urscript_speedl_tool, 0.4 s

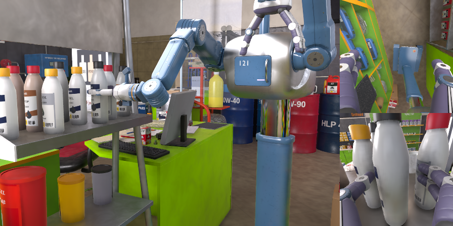R -244 57 1048, -85 0 53, 53 0 85, 79, tips 0 -49 145, 12 47 147, -12 47 147. L 258 -69 765, 0 100 0, -75 0 66, 126, tips 0 75 145, 12 -74 147, -12 -74 147. Camera 572, 0 13 99, 100 0 0

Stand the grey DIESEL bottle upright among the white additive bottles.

speedl(in_tool([-0.004, 0.000, -0.026, 0.00, 0.01, -0.01]), a=5) # right
rq_move(96) # right
set_thumb([0.000, 0.000, 0.000]) # right
set_index([0.000, 0.000, 0.000]) # right
set_middle([0.000, 0.000, 0.000]) # right
speedl(in_tool([0.000, 0.000, 0.000, 0.00, 0.00, 0.00]), a=5) # left
rq_move(0) # left
set_thumb([0.000, 0.000, 0.000]) # left
set_index([0.000, 0.000, 0.000]) # left
set_middle([0.000, 0.000, 0.000]) # left
